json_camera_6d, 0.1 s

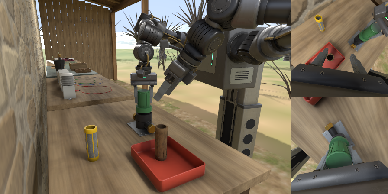R -9 14 837, 0 96 27, -99 3 -11, 54. L 58 -10 605, -49 72 50, 50 -24 83, 70. Base. Camera 373, 0 -96 -27
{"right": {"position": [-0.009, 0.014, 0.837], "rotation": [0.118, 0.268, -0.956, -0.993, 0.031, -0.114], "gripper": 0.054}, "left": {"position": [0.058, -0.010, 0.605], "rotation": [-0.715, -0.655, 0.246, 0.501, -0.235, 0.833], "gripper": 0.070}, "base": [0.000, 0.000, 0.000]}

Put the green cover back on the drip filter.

{"right": {"position": [-0.007, 0.018, 0.837], "rotation": [-0.442, 0.242, -0.864, -0.897, -0.120, 0.425], "gripper": 0.044}, "left": {"position": [0.058, -0.010, 0.604], "rotation": [-0.715, -0.655, 0.245, 0.501, -0.236, 0.833], "gripper": 0.070}, "base": [0.000, 0.000, 0.000]}
